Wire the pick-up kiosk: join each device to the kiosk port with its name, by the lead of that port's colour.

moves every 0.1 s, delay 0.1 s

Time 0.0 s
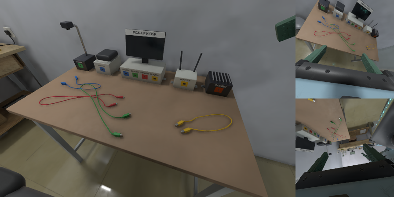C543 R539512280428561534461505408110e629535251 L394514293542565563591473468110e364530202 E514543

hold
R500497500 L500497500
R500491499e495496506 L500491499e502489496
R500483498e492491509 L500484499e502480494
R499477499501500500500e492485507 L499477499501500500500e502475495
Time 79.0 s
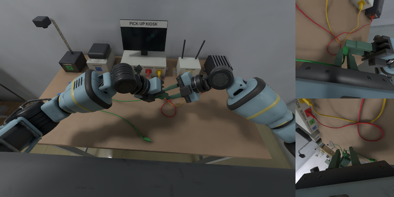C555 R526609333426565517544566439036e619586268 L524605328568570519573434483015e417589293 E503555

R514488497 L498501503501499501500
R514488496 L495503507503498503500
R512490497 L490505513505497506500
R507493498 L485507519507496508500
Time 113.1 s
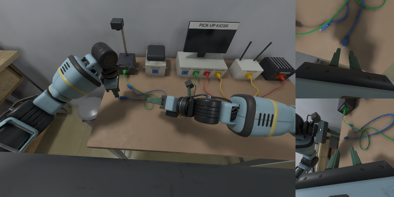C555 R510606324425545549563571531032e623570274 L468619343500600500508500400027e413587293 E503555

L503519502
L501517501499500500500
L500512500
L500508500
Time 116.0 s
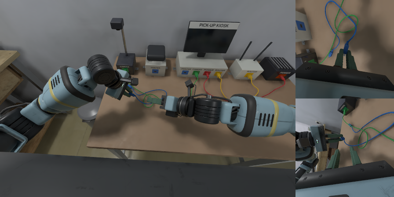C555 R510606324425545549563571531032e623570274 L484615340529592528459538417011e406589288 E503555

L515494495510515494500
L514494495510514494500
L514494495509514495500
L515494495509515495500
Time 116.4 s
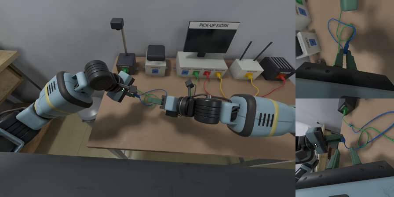C555 R510606324425545549563571531032e623570274 L491612337543584533446553435011e403591285 E503555

L515494494509515494500
L514494494509514494500
L513494495508513495500
L511495495507511496500
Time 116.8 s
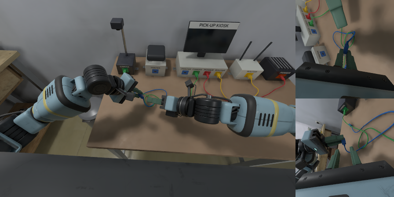C555 R510606324425545549563571531032e623570274 L497610335556576533438565456011e401592283 E503555

L508497496506508497500
L505498498504506498500
L503498499
hold
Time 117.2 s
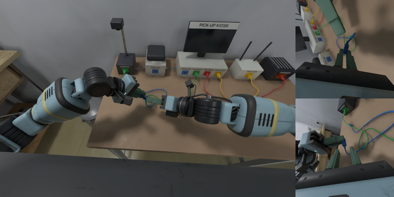C555 R510606324425545549563571531032e623570274 L500608333563571532437570468011e400592282 E503555

hold
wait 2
R497501502500500500492
R494502505
R491504508500501499500
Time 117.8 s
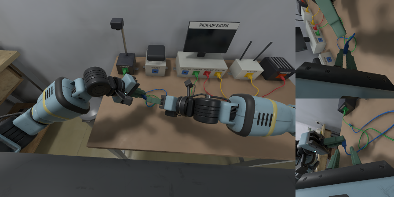C555 R509606325425545549563571531025e623570275 L500608333563571531437570468011e401592282 E503555

R489506510
R488506510
R490506509
R492505506
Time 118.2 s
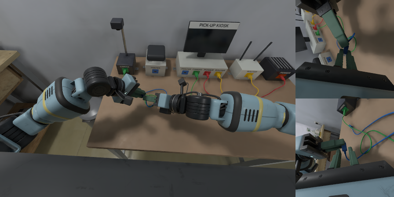C555 R504609329426546549564570531024e618572278 L500608333563571531437570468011e401592282 E503555

R494504503
R496502502
R498501501
hold
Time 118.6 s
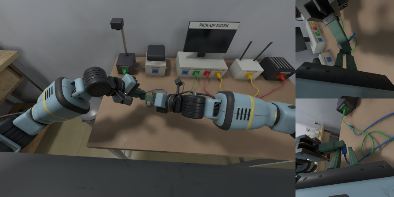C555 R502610330426546549564570531024e615574280 L500608333563571531437570468011e401592282 E503555

hold
R500500500500500500476
hold
hold
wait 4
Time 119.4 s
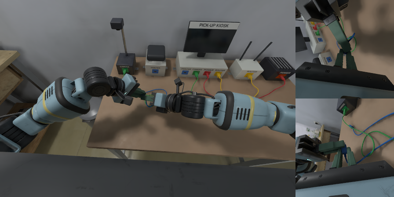C555 R502610330426546549564570531015e615574280 L500608333563571531437570468011e401592282 E503555

hold
hold
hold
L500500500500501500511
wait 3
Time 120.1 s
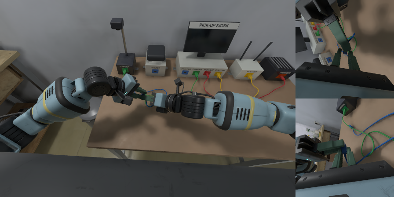C555 R502610330426546549564570531015e615574280 L500608333563571531436570469022e401592282 E503555

L498498499
L495494497e493494499
R501500501500500499500 L491490497500499500500
R503501502500501498500 L487487498499498501500
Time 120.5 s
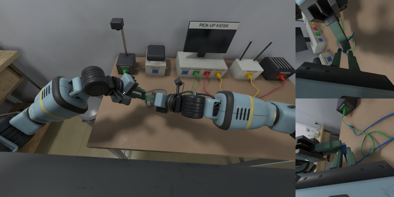C555 R502611331426546549564570531015e615574280 L499607333563571531436571469022e399591282 E503555

R509502506500503496500 L483486503497497504500
R517503511501504494500 L483487509494496507500
R525505517502506491500 L484490516492494509500
R532507522503508488500 L487494521491493511500
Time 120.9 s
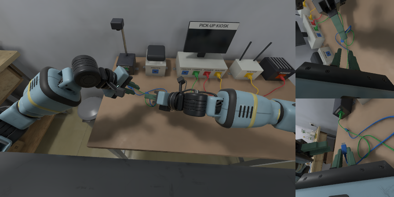C555 R507612334432551553571565528015e616571281 L492601335556577530433564461022e397586284 E503555

R536507525503509486500 L488497524490492512500
R538508525503509485500 L487497525490492513500
R539507525503509484500 L487497525490492513500
R539507525504510484500 L487496525490492513500
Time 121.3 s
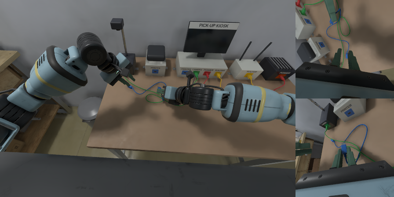C555 R521614343449560562584550522015e619566280 L487600344540588524429547447022e404579293 E503555

R539506526504510485500 L487496525491492512522
R539507525503510485500 L487496525491492512500
R539506525503510485500 L488496524490492513500
R538505525504509485500 L488496524491492513500
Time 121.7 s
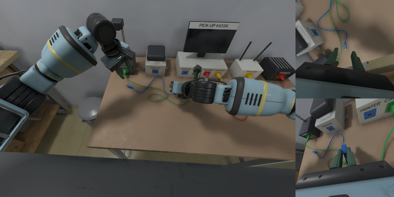C555 R539617354473566571596528510015e620562281 L481598355521597514430524433041e414571301 E503555

R537506524503509486500 L489496521492493511500
R533507523503508488500 L490496516494494508500
R525507522502506490500 L493497511496496506500
R517508519502504493500 L496499506498498504500
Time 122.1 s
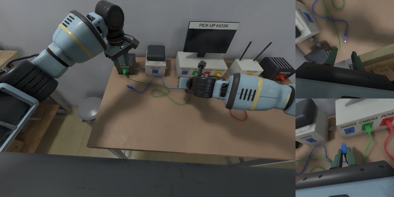C555 R556620365499565576600505497015e618561283 L476596365503600502436503423044e426562307 E503555

R510507515501503496500 L499499503499499502500
R505506510
R501503506
R500502502 L500501500
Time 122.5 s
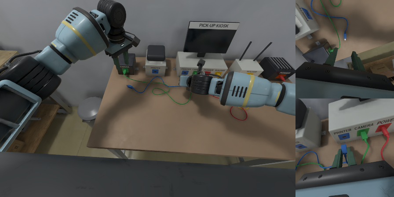C555 R560623371505564576600500493015e615562285 L476596366500600500437500422044e429560308 E503555

hold
hold
R500500500
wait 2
R501500501 L500508500500497500500
R501500503 L499517499500494500500e496507498
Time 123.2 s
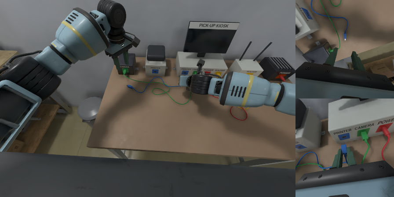C555 R560624371505564576600500494015e615562285 L476596366500600500437500422044e429560308 E503555

R501501505e498497503 L499530498500491500500e496514496
R502500506500500499500 L499539498500489500500e497519495
R503500506 L499540498500488500500
R502501506500501499500 L499533498500490500500
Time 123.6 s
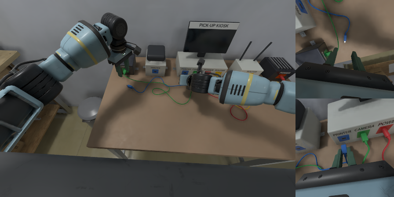C555 R561623373505564576600499493015e614561286 L476608365500600500447500415044e428565307 E503555

R502500507 L500521499500494500500
R502500506 L500511499500497500500
R502500506
R501500506 L500501500
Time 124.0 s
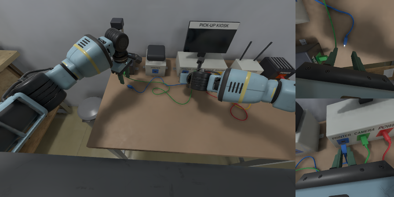C555 R562623376507564576600499493015e613561287 L476618365500600499457500410044e428570305 E503555

R500500506
R500500507
R500500508
R501500510
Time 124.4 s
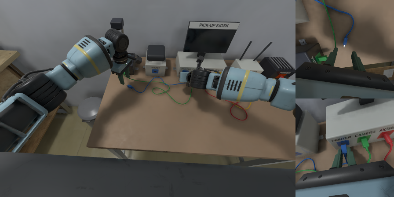C555 R562624378507565576600499493015e611561288 L476618365500600500457500410044e428571305 E503555

R501501512
R502501513
R502502513
R502502512
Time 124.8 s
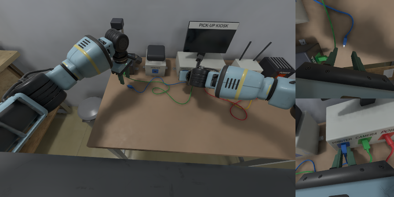C555 R562624380506565576600499493015e610561289 L476618365500600500457500410044e428571306 E503555

hold
hold
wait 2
L500502503
L500503504
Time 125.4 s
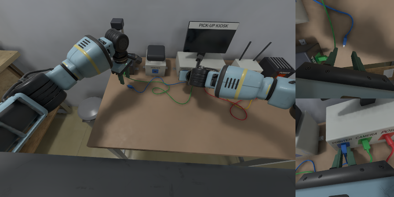C555 R562624380507565576600499493015e610561289 L476618365500600500457500410044e428571306 E503555

L500503504
hold
L500502503
hold
hold
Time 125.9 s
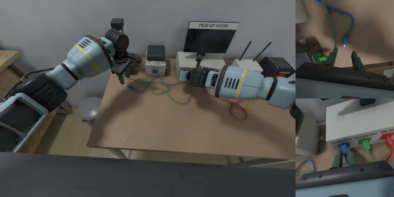C555 R562624380507565576600499493015e610561289 L476618366500600500457500410044e429571306 E503555

R501501507
R500500502501500500510
R500500501
hold
hold
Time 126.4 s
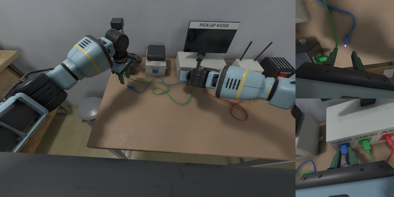C555 R562624380507565576600499492025e611561288 L476618366500600499457500410044e429570305 E503555

R500499499 L500501500501500500479
R500495498 L501504500
R500490496 L502508500500499500500
R500483494 L504513499
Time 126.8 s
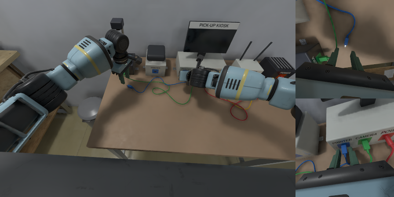C555 R562623379507564576600499493025e611561288 L476619366500600500457500410030e428571305 E503555

R500479492 L505518499500498500500
R499481493 L504518499
R500488495 L502517500
R500494498 L501513500
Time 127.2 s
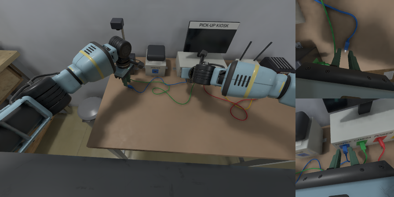C555 R562616377507564576600499492025e614557286 L477625365500600500459500409023e431574304 E503555

L501509500
R500500500 L500505500
L500503500
hold
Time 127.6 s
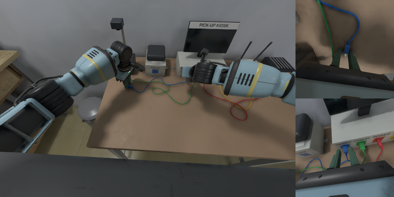C555 R562613376507564576600499493025e615556286 L478630365500600500459500409023e432576304 E503555

hold
L500500500500500500477
hold
hold
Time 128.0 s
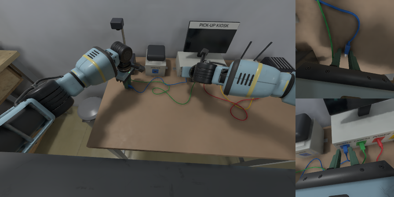C555 R562613376507564576600499492025e615556286 L478631365500600500459500409019e432576304 E503555

hold
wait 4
L500499499
L500498498
hold
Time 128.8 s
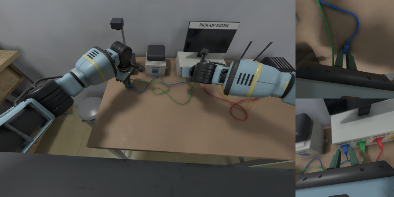C555 R562614376507564576600499493025e615556286 L478630365500600500459500409011e431576303 E503555

hold
hold
R495499495500498501500 L500495500
R489498489500497503500 L500490499
R481497481499495506500 L502485498501501499500
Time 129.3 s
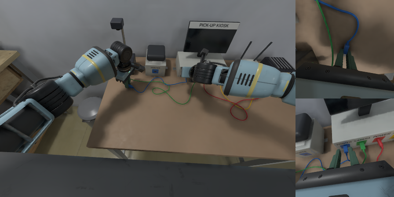C555 R561613375505564576600499494025e615556286 L478629365500600500459500409011e431576303 E503555

R474496473498492508500e508497494 L503483497503502497500
R468495467498490509500 L505483494505504495500
R464494464498489511500 L507486491507506493500
R462494462497489511500 L510491488508507491500
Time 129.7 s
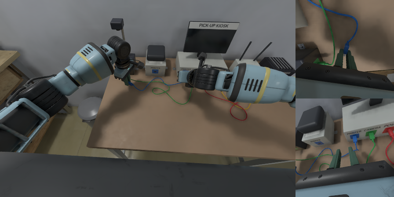C555 R550612364490565575599510504025e618556283 L479623363504600505456506410011e426575303 E503555

R462492461497489511500 L512492487510508490500e473509489
R462493461497489511500 L512495485511509489500
R462493461497489512507 L512495485511510489500
R463492461498489512500 L512494486511510489500
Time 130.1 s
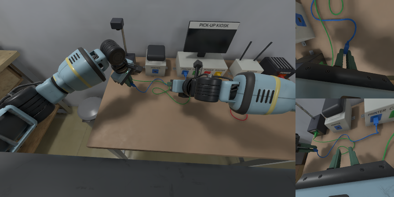C555 R533609347467565569594527520025e621558281 L484619357520596518448526419011e415579298 E503555

R464493461498489511500 L512494485511509489500
R466494464498490510500 L512494485511509489500
R470494469498491509500 L512493485511509489500
R478496477498493507500 L512493484510509489500
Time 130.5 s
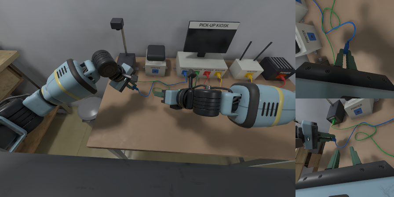C555 R517606331446559560584543533032e621562280 L489616351538587530443548433011e406584291 E503555

R486497485499495505500 L512494484511509489500
R492498492 L512493484511509489500
R497499497 L511493484511509489500
L511493484511509489500
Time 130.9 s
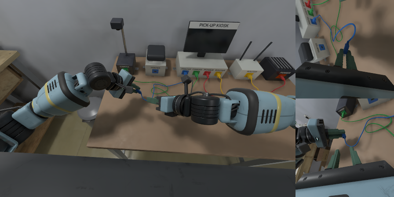C555 R510604324437556555578550539032e619565280 L494613344556574537445567450011e399589284 E503555

L511493484511509489500
L510493485510508490500
L509494487508507492500
L506496490506505494500
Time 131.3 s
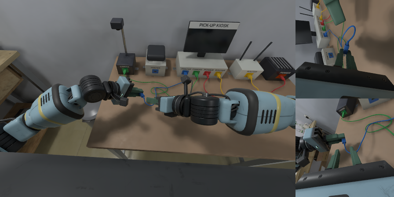C555 R510604324437556555578550539032e619565280 L498609337572557539451582469011e394593276 E503555

L504497493504503496500
L503499497502502498500
Le499496501
L500500500
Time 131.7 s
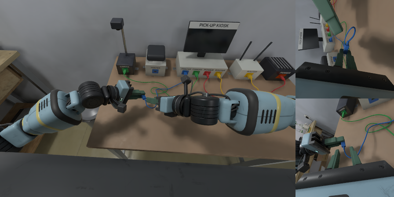C555 R510604324438556555578550539032e619565280 L500608334577550539455587477011e393594273 E503555

hold
hold
L500500500
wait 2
R497502502500500500492
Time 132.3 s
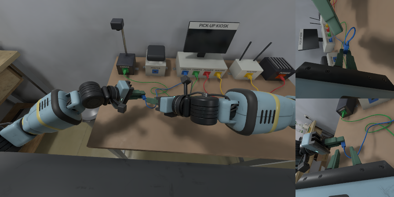C555 R510605324438556555578550538032e619565280 L501609334578550538455587478011e392593274 E503555

R493504504
R489507506500501500500
R487508509
R488509509
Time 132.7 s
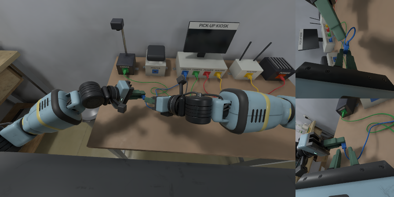C555 R506607326438556555578550538024e616567282 L501609334578550538455587478011e392593274 E503555

R490508508
R492507507
R494505505
R497503503
